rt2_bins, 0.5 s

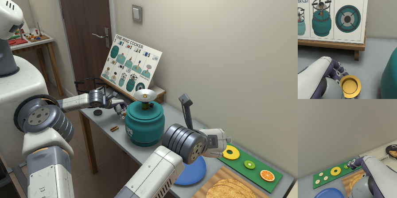R 422 -483 339, 45 54 -71, 77 -64 0, 96, tips 15 -12 123, 24 104 125, 6 106 126, -10 40 66, -21 39 60. L 552 78 33, 26 -46 -85, -87 -50 0, 32, tips 15 -12 124, 15 -76 125, 7 -44 63, -10 -42 56, -22 -42 51. Base. Camera -55 -732 820, 58 60 -56, 73 -69 2

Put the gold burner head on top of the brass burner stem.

0 128 128 128 128 128 128 0 128 128 128 128 128 128 128 128 128 128 128 128 128 128 128 129 127 160 128 128 128 209 128 128 128 128 128 128 128 128 128 128 127 127 128 128 128 128 128 128
